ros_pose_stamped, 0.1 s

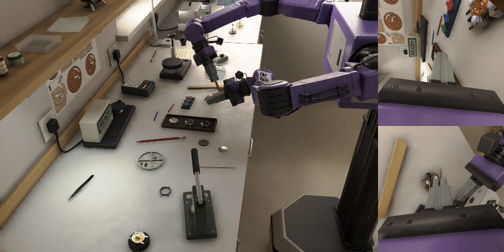R 551 -94 983, -42 42 -81, -57 57 59, 2. L 558 28 954, 92 10 -38, -38 0 -92, 0. Base. Camera 446 1188 1674, 14 -80 -58, -99 -14 -4
right_pose: {position: {x: 0.5512, y: -0.0945, z: 0.9835}, orientation: {x: 0.364, y: -0.878, z: -0.288, w: 0.119}}
right_gripper: {position: 0.0020}
left_pose: {position: {x: 0.5575, y: 0.0278, z: 0.9544}, orientation: {x: -0.605, y: 0.568, z: -0.362, w: 0.424}}
left_gripper: {position: 0.0000}
base: {forward: 0.0000, left: 0.0000, turn_left: 0.000}

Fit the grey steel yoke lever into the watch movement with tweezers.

right_pose: {position: {x: 0.5519, y: -0.0943, z: 0.9880}, orientation: {x: 0.379, y: -0.876, z: -0.277, w: 0.113}}
right_gripper: {position: 0.0054}
left_pose: {position: {x: 0.5575, y: 0.0277, z: 0.9544}, orientation: {x: -0.605, y: 0.568, z: -0.362, w: 0.424}}
base: {forward: -0.0001, left: 0.0000, turn_left: 0.000}
